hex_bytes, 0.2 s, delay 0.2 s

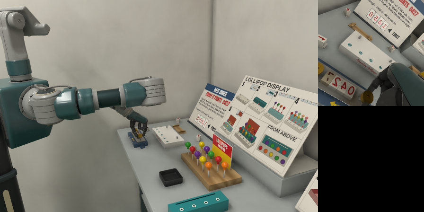R -115 515 1132, -1 100 -1, 96 1 29, 11, tips 15 29 124, 15 65 125, 7 45 62, -10 43 56, -22 42 51. Base. Camera 1377, -1 31 95, 100 4 0

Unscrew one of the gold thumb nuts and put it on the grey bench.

5BA7F8815800800800FFF800800800800800800800800800800800800800800800800800800
